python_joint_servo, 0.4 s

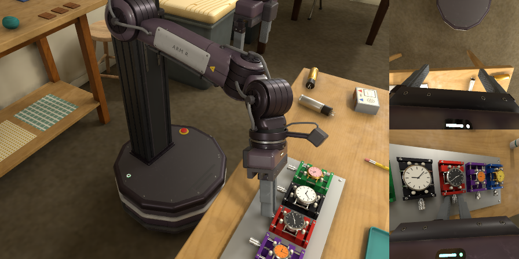R joints 17 8 -10 68 30 -61 148, 603 -346 830, 36 -37 -86, 12 -89 43, 17. L joints 9 -6 -45 104 5 -115 41, 371 -62 974, 0 0 -100, 0 100 0, 110. Torso joints 842. Camera 715 -710 1344, -47 58 -67, 78 63 0
right.servo_j([0.297, 0.143, -0.174, 1.180, 0.526, -1.064, 2.580])
right.gripper.move(0.017)
left.servo_j([0.161, -0.113, -0.788, 1.809, 0.080, -2.003, 0.721])
left.gripper.move(0.110)
torso.move(0.842)

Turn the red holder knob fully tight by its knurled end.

right.servo_j([0.301, 0.142, -0.171, 1.174, 0.523, -1.064, 2.580])
right.gripper.move(0.000)
